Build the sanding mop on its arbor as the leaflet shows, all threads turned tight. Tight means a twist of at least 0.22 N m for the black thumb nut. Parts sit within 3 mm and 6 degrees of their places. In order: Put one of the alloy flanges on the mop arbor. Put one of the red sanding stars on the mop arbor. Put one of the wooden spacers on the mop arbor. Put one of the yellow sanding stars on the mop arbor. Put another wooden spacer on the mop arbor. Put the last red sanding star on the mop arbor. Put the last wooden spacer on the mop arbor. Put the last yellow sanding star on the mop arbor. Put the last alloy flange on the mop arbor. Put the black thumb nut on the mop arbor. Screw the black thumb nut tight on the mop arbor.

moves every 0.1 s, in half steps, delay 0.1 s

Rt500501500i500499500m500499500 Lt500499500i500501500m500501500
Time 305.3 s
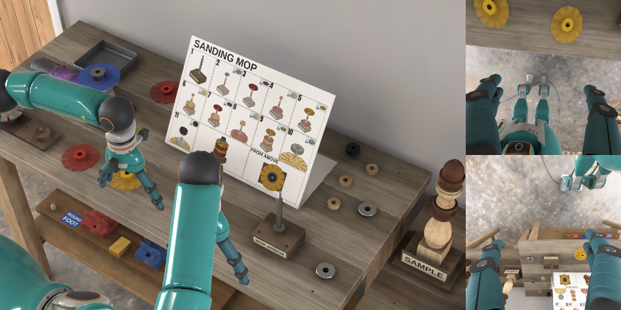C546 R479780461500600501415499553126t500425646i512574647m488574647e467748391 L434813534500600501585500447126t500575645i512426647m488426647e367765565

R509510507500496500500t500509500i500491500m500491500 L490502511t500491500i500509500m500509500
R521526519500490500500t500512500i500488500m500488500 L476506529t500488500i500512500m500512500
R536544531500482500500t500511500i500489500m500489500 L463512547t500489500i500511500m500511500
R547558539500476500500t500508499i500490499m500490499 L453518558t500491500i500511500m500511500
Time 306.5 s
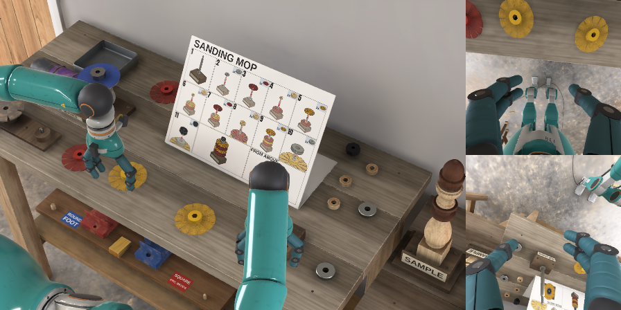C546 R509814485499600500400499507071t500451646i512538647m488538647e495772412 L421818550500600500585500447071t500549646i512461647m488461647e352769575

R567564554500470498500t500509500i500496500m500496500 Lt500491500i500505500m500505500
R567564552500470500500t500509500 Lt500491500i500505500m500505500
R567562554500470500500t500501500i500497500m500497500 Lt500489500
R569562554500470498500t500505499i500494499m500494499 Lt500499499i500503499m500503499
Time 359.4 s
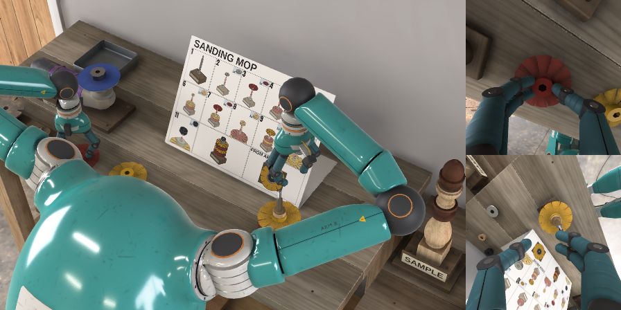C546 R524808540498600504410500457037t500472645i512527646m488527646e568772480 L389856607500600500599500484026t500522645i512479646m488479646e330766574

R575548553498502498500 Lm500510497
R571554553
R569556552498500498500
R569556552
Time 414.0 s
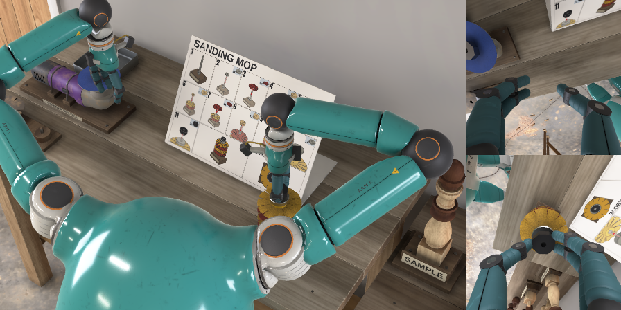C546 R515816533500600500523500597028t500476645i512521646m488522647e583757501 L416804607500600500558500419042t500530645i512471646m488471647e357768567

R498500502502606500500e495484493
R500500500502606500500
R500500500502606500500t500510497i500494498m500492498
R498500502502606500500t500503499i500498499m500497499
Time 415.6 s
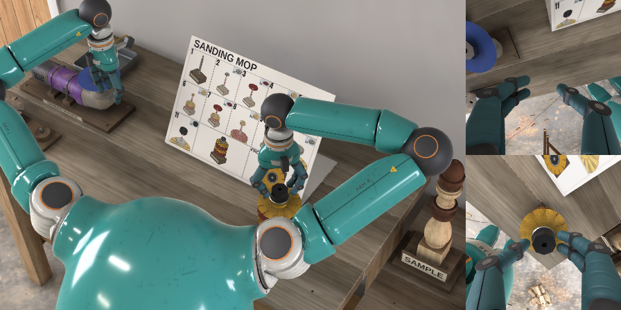C546 R515816533500600500593500537042t500470645i512529647m488529647e582755500 L416804607500600500558500419042t500530645i512471646m488471647e357768567

R500500500500394500500
R500500500500394500500
R502500500498394500500
R502500500498394500500e501508504
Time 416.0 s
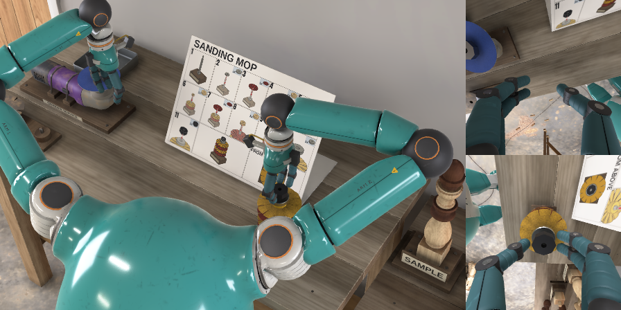C546 R515816533500600501539500592042t500470645i512529647m488529647e583757501 L416804607500600500558500419042t500530645i512471646m488471647e357768567

R500500500498394500500
R500500500498394500500
R500500500498394500500
R500500500498394500500e501508504
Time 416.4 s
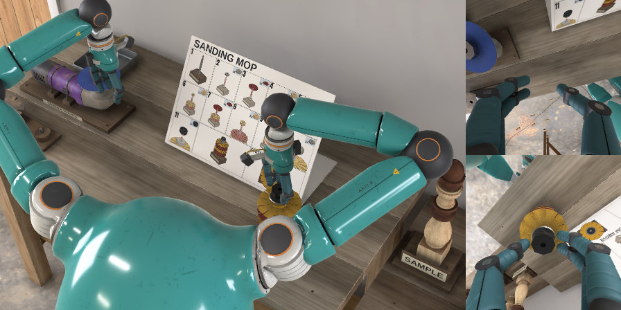C546 R515816533500600500461500592042t500470645i512529647m488529647e583760503 L416804607500600500558500419042t500530645i512471646m488471647e357768567

R500500500500394500500
R500500500500394500500
R500500500498394500500
R500500500498394500500e499508508
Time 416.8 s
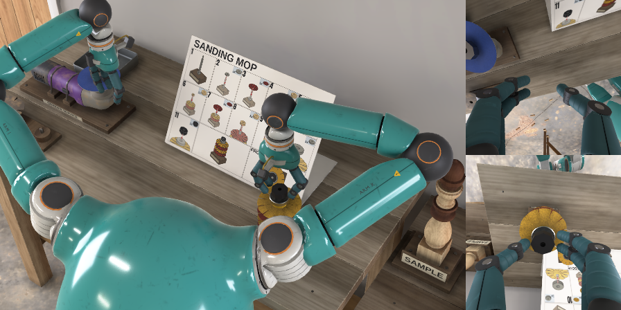C546 R515816533500600500407500537042t500470645i512529647m488529647e584762504 L416804607500600500558500419042t500530645i512471646m488471647e357768567

R500500502498394500500
R500500500500394498500
R500502500500394500500
R500500500498394500500e501510506
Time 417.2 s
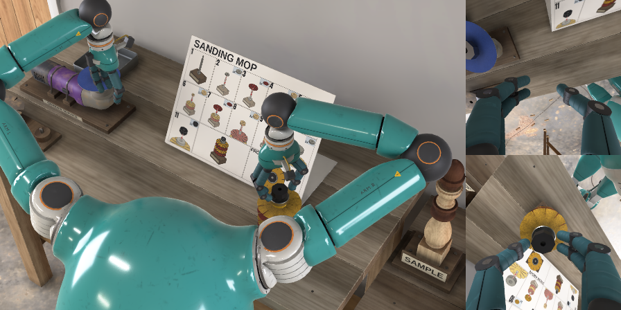C546 R515816534500600500408500460042t500470645i512529647m488529647e584765506 L416804607500600500558500419042t500530645i512471646m488471647e357768567

R500500500498394498500
R500500500498394498500
R500502500498394500500e501514508
R500500500498394500500
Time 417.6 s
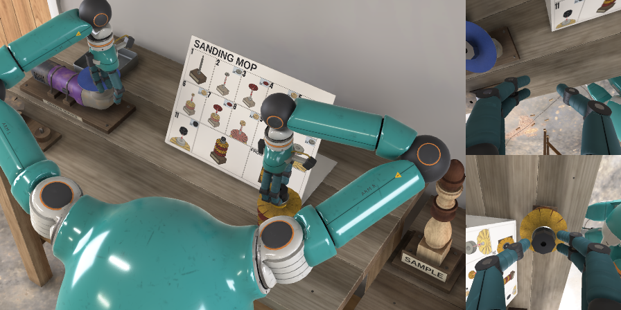C546 R515816533500600500464500407042t500470645i512529647m488529647e584768508 L416804607500600500558500419042t500530645i512471646m488471647e357768567

R500500500498394500500
R500500500498394500500e503518508
R500500500500396500500t500504501i500496500m500495500
R500500500500396500500t500511501i500489500m500489500e501514506
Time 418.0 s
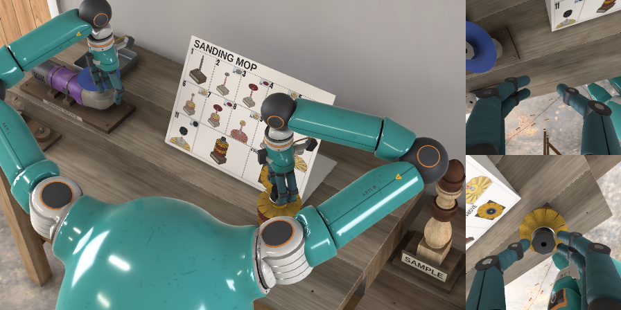C546 R515816533500600500542500409042t500470645i512529647m488529647e584771510 L416804607500600500558500419042t500530645i512471646m488471647e357768567

R500500500498400500500t500503499i500497499m500496499
R500500500498438500500t500503500i500497500m500497500
R500500500500478500500t500503499i500499500m500498499
Rt500509498i500494499m500493498
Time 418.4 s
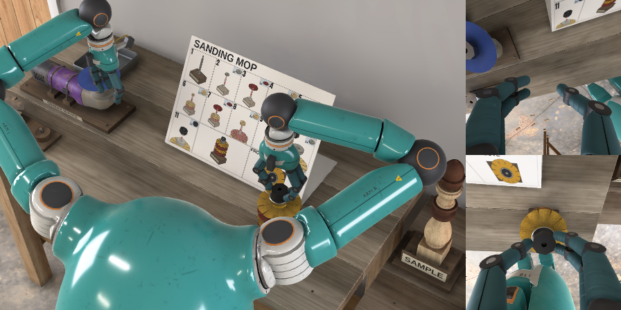C546 R515816534500600500588500453033t500474646i512524646m488524647e584774511 L416804607500600500558500419042t500530645i512471646m488471647e357768567

Rt500514496i500491498m500490497
R500500500500508500500t500516495i500490497m500488497
R500500498500544500500
R500500498500582500500m500488497e499484492
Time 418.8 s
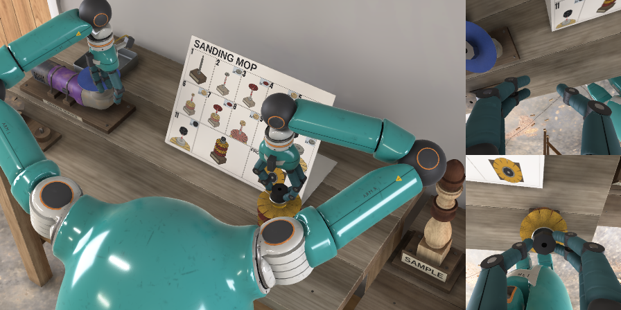C546 R515816534500600500588500452029t500477646i512521646m488523646e584774511 L416804607500600500558500419042t500530645i512471646m488471647e357768567

R500500498500602500500
R500500498502606500500
R498500498502606500500e500476486
R498500498502606500500
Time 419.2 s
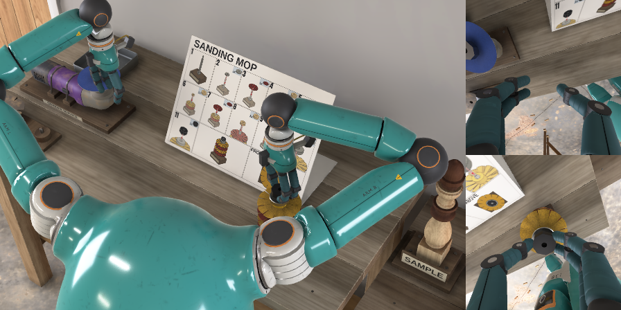C546 R515816534500600500538500408028t500477646i512521646m488522647e584771509 L416804607500600500558500419042t500530645i512471646m488471647e357768567

R498500498502606500500
R498500500502606502500
R496500499502606502500
R496500499502608500500e497480492
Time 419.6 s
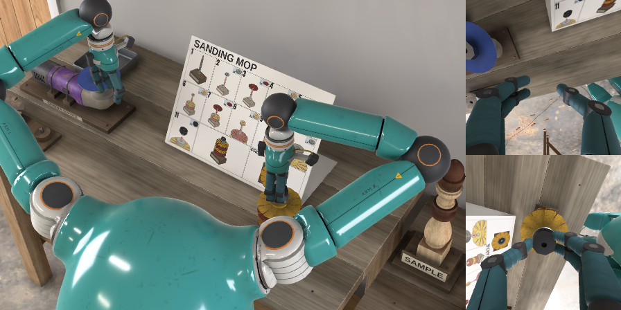C546 R515816534500600500462500408028t500477646i512521646m488522647e584768507 L416804607500600500558500419042t500530645i512471646m488471647e357768567

R496500499502608500500
R496500499502606500500
R496500501502606502500
R496500501502606502500
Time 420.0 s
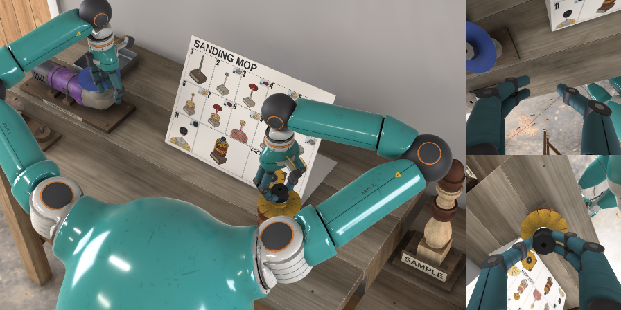C546 R515816533501600500407500463028t500476646i512521646m488522647e584764505 L416804607500600500558500419042t500530645i512471646m488471647e357768567

R498500502502606500500e497484492
R497500504502606500500
R497500504502608500500
R497500504502608500500
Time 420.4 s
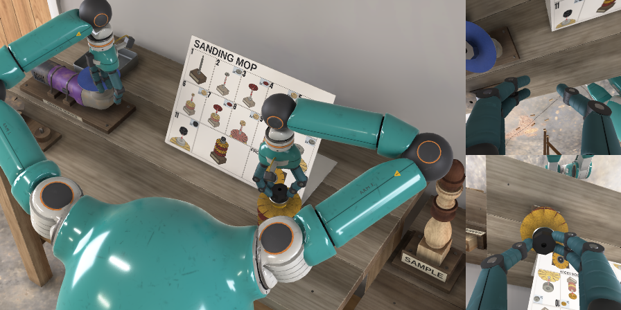C546 R515816533500600500408500539028t500476646i512521646m488522647e584762504 L416804607500600500558500419042t500530645i512471646m488471647e357768567

R497500504502606500500e497484493
R500500502502606500500
R500500502502606500500
R500500502502606500500
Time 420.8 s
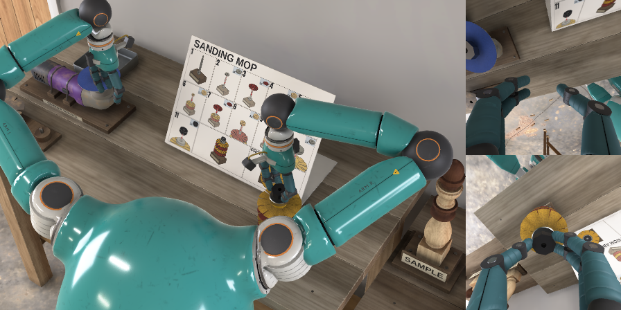C546 R515816533500600500463500593028t500476646i512521646m488522647e583759502 L416804607500600500558500419042t500530645i512471646m488471647e357768567

R500500502502606500500e497486492
R500500502502606500500
R500500502502606500500
R500500502502606500500
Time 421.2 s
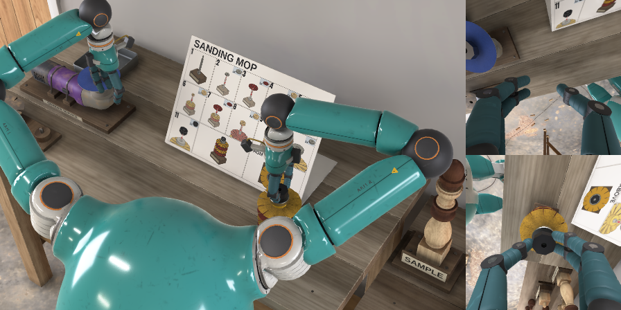C546 R515816533500600500540500592028t500476646i512521646m488522647e582757501 L416804607500600500558500419042t500530645i512471646m488471647e357768567

R500500500502606500500e497486492
R500500500502606500500t500512496i500495498m500492497
R500500500502606500500t500504499i500498499m500497499
R500500500500598500500t500499500i500501500m500501500
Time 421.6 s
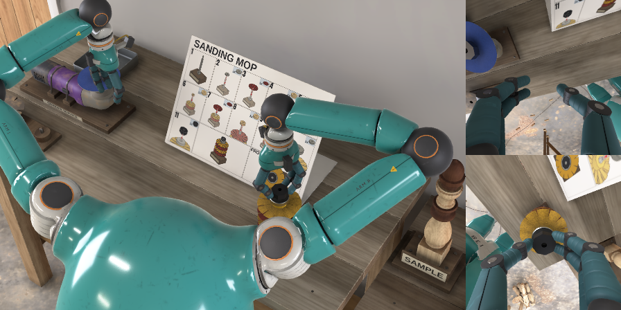C546 R515816534500600500593500536028t500477646i512521646m488522647e582755500 L416804607500600500558500419042t500530645i512471646m488471647e357768567

R500500500500562500500t500497500i500501500m500502500
R500500498500524500500t500496500i500503500m500503500
R500500498t500496500i500504500m500504500
Rt500496500i500506500m500505500
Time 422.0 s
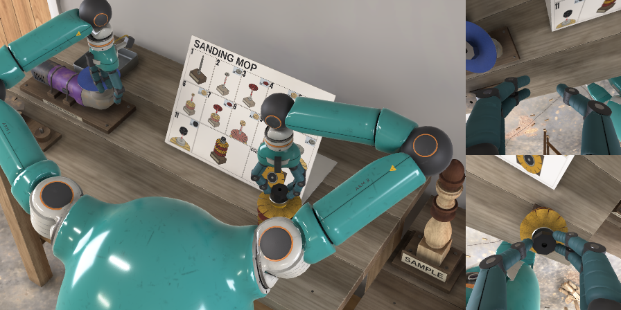C546 R515816534500600500599500489033t500474646i512523646m488525647e581754500 L416804607500600500558500419042t500530645i512471646m488471647e357768567

Rm500503500
hold
R500500500500498500500
R500500500500494500500
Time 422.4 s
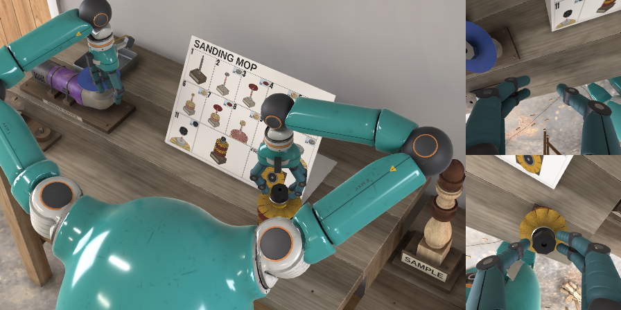C546 R515816533500600500599500489042t500470646i512529646m488529647e581754500 L416804607500600500558500419042t500530645i512471646m488471647e357768567

R500500500500482500500
R500500500500468500500
R500500500500436500500e500502500
R500500500498406500500
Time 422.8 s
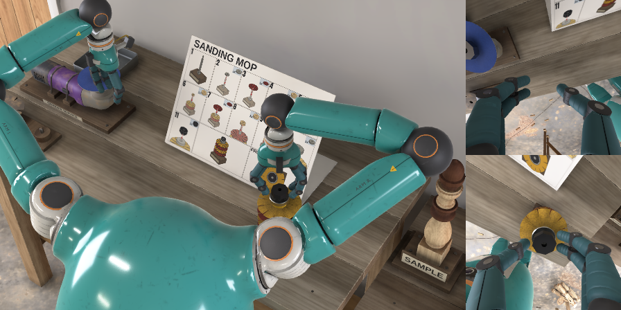C546 R515816533500600500600500502042t500470646i512529646m488529647e582754500 L416804607500600500558500419042t500530645i512471646m488471647e357768567

R500500500498394500500
R500500500498390500500e503508505
R500500500500390500500
R500500500500390500500
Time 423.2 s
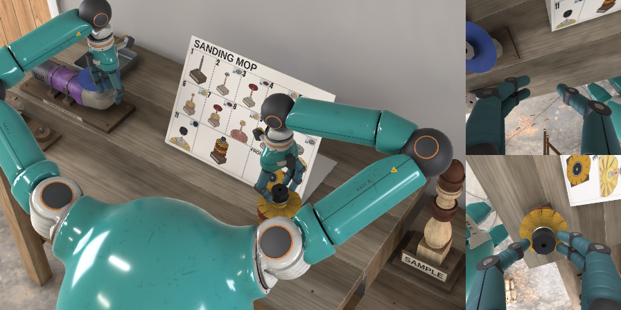C546 R515816533500600500572500570042t500470646i512529646m488529647e582756501 L416804607500600500558500419042t500530645i512471646m488471647e357768567

R502500500498390500500
R502500500498390500500e499508506
R500500500498390500500
R500500500498388500500
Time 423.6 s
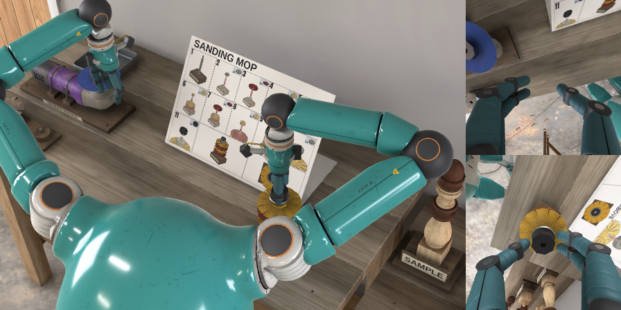C546 R515816533500600500498500600042t500470646i512529646m488529647e583758502 L416804607500600500558500419042t500530645i512471646m488471647e357768567

R500502500498390500500
R500500500500390500500e501508504
R500500500500390500500
R500500500498390500500
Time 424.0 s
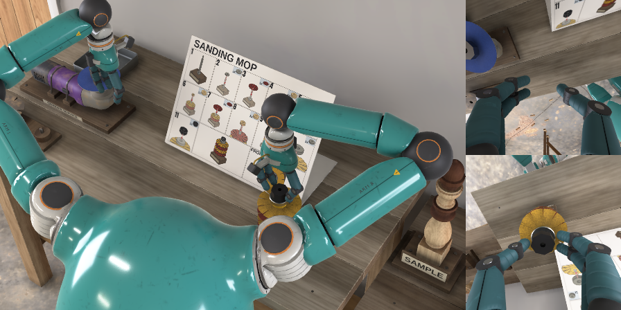C546 R515816533500600500425500566042t500470646i512529646m488529647e583761503 L416804607500600500558500419042t500530645i512471646m488471647e357768567

R500500500498390500500
R500500500498390500500e499508506
R500500500498390498500
R500500500500388498500
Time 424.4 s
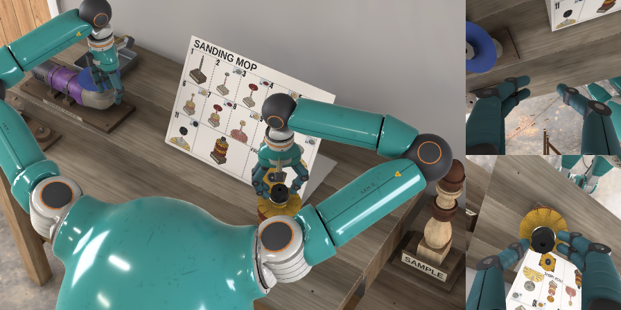C546 R515816533500600500401500490042t500470646i512529646m488529647e584764505 L416804607500600500558500419042t500530645i512471646m488471647e357768567

R500500500498388500500
R500500500498390500500e501510506
R500500500498390500500
R500500500498390500500
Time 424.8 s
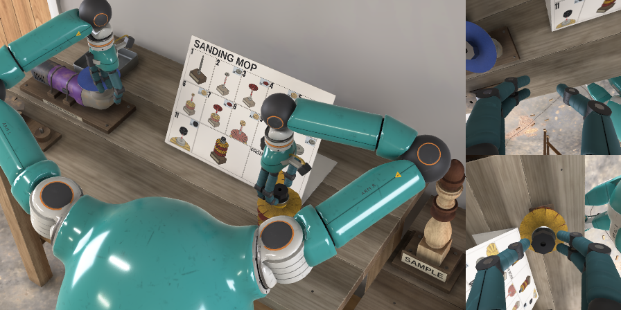C546 R515816533500600500440500420042t500470646i512529646m488529647e584766507 L416804607500600500558500419042t500530645i512471646m488471647e357768567

R500500500498390500500e501514508
R500500502500390500500
R500500500500390500500
R500500500498390500500t500505500i500496501m500495500e501514508
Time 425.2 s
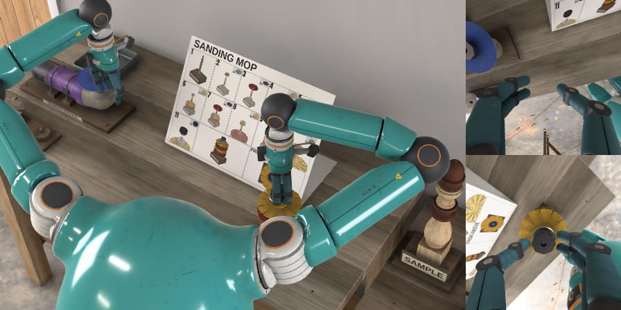C546 R515816534500600500518500402042t500470646i512529646m488529647e584770508 L416804607500600500558500419042t500530645i512471646m488471647e357768567

R500502500498390498500t500511500i500489501m500494500
R500500500498398500500t500506500i500489500
R500500500500436500500t500501500i500494500m500494500
R500500500500476500500i500498499m500494500
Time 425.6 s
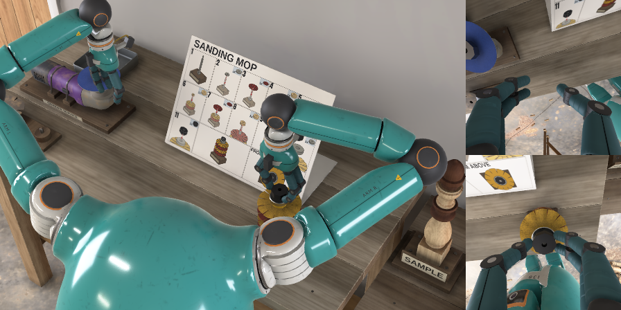C546 R515816534500600500583500445031t500475646i512523648m488524647e584773511 L416804607500600500558500419042t500530645i512471646m488471647e357768567

Rt500508498i500495498m500497499
Rt500514496i500491497m500495498
R500500500500508500500
R500500500500544500500i500491497m500494497
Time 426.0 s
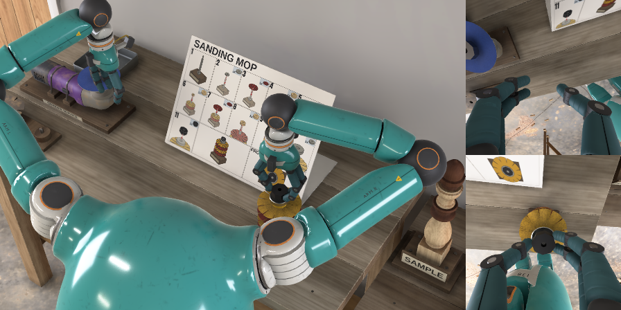C546 R515816533500600500589500454030t500476646i512522647m488522647e584774511 L416804607500600500558500419042t500530645i512471646m488471647e357768567

R500500500502584500500m500493498e501484490
R500500500502602500500i500490497
R500500500502604500500
R500500500502606500500e502482488
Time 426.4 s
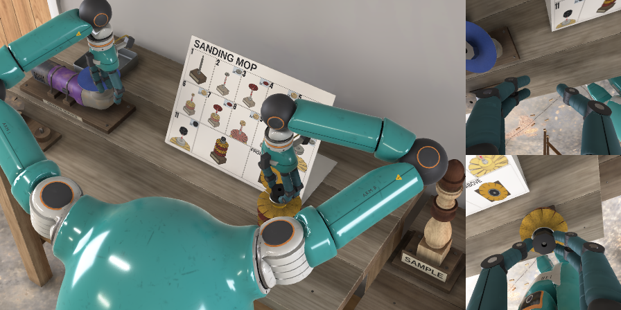C546 R515816534500600500554500416029t500476646i512522647m488522646e584772510 L416804607500600500558500419042t500530645i512471646m488471647e357768567

R500500498502606500500
R500500498502606500500
R498500500502606502500e500482488
R498500500502606502500t500513496i500489497m500493498
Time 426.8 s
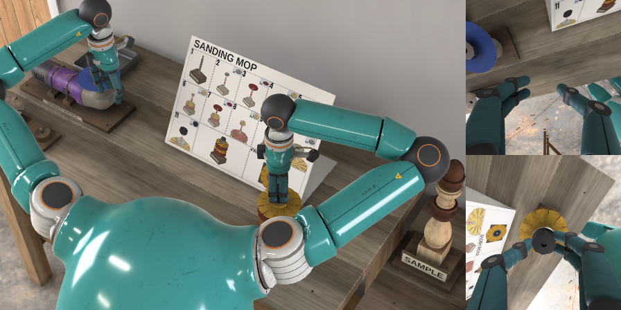C546 R515816534500600500479500402029t500476646i512522647m488522646e584768508 L416804607500600500558500419042t500530645i512471646m488471647e357768567

R498500500502606500500t500514496m500492498
R498500500500604500500t500515495i500488497
R498500500500604500500e497482492
R498500500502606500500
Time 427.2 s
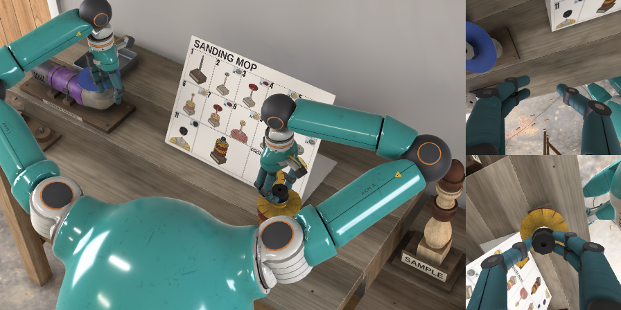C546 R515816533500600500416500446028t500476646i512522647m488521646e584766506 L416804607500600500558500419042t500530645i512471646m488471647e357768567

R498498500502606500500
R498498500502606500500
R498500502502606500500
R498500502502606500500e499486492
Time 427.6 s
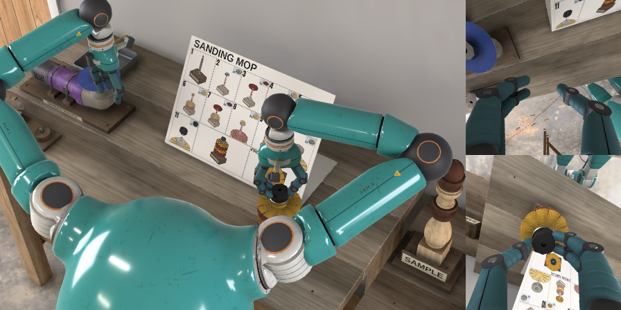C546 R515816533500600500402500522028t500476646i512522647m488521646e584763504 L416804607500600500558500419042t500530645i512471646m488471647e357768567

R498500502502606500500
R498500502502606500500
R498500502502606500500
R498500502502606500500e497484492
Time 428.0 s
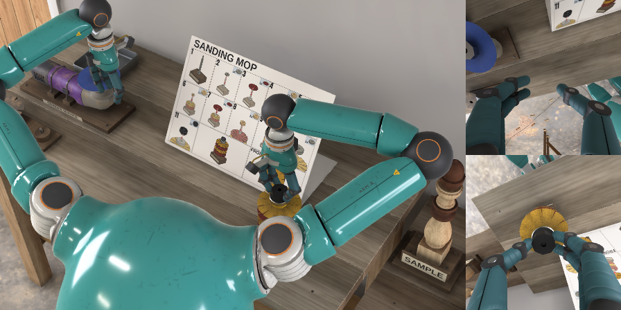C546 R515816533500600500447500585028t500476646i512521647m488521646e583760503 L416804607500600500558500419042t500530645i512471646m488471647e357768567

R498500502502604500500
R498500502502604500500
R498500502502606500500
R498500502502606500500
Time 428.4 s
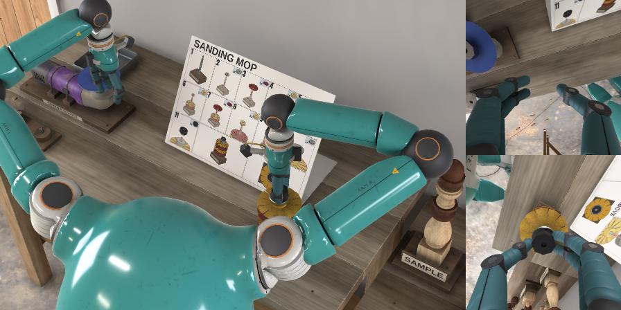C546 R515816533500600500522500598028t500476646i512522647m488521647e583758501 L416804607500600500558500419042t500530645i512471646m488471647e357768567

R500500502502606500500e495486491
R500500502502606500500
R500500502502606500500t500511496i500491497m500493498
R500500502502606500500t500504499i500497499m500498499
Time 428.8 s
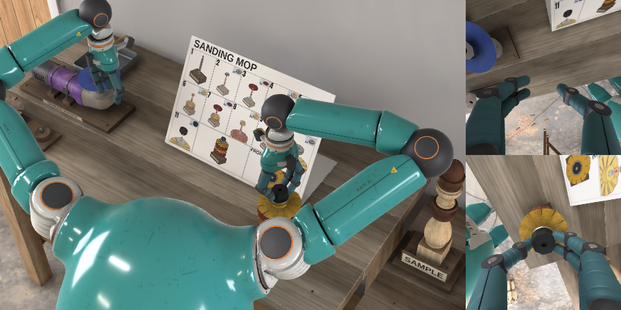C546 R515816533500600500585500553028t500477646i512522647m488522647e582755500 L416804607500600500558500419042t500530645i512471646m488471647e357768567

R500500502500598500500t500499500i500501500m500501500
R500500502500562500500t500498500i500502500m500502500e497488495
R500500500t500497500i500503500m500503500
Rt500496500i500504500m500504500
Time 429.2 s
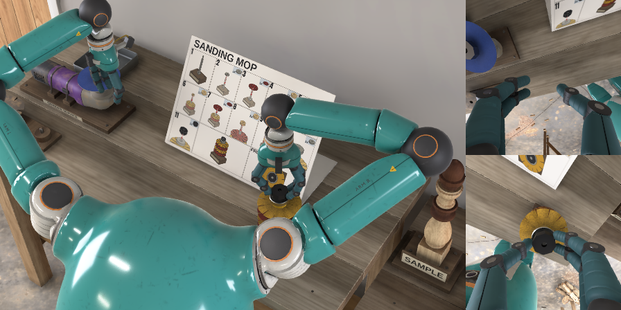C546 R515816534500600500600500490032t500475646i512524647m488523647e581754499 L416804607500600500558500419042t500530645i512471646m488471647e357768567

R500500500500500500500t500495500i500506500m500506500
Rt500497500i500504500m500504500
hold
hold
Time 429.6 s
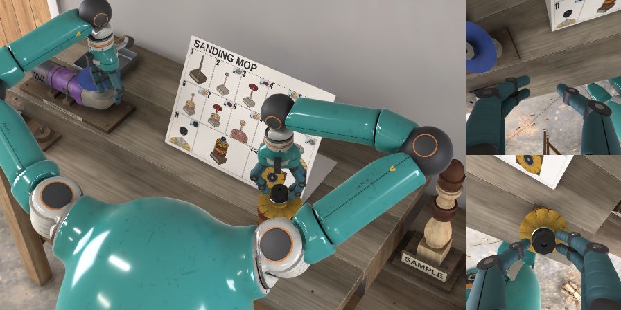C546 R515816534500600500599500489042t500470646i512529647m488529647e581753499 L416804607500600500558500419042t500530645i512471646m488471647e357768567

R500500500500498500500
R500500500500494500500i500500499
R500500500500484500500
R500500500500468500500
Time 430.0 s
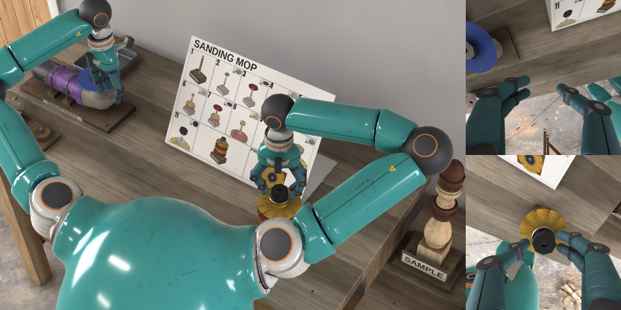C546 R515816534500600500600500492042t500470646i512529647m488529647e581753499 L416804607500600500558500419042t500530645i512471646m488471647e357768567

R500500500498438500500
R500500500498410500500
R500500500500396500500
R502500500500392500500e502508502
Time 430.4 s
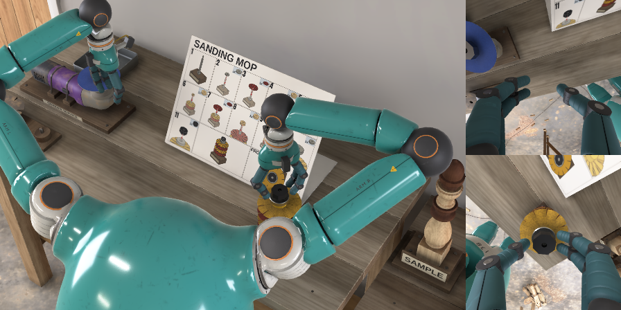C546 R515816534500600500590500543042t500470646i512529646m488529647e582755500 L416804607500600500558500419042t500530645i512471646m488471647e357768567

R500500500498392500500
R500500500498394500500
R500502500498394500500
R500502500500392500500e501508504
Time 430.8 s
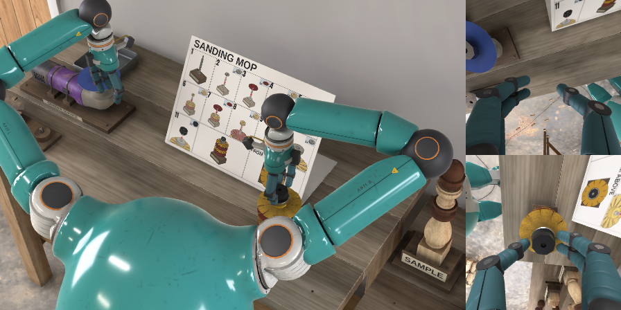C546 R515816534500600500532500595042t500470646i512529646m488529647e583757501 L416804607500600500558500419042t500530645i512471646m488471647e357768567

R500500500500392500500
R500498500498392500500
R500500500498392500500
R500500500498394500500e501508504
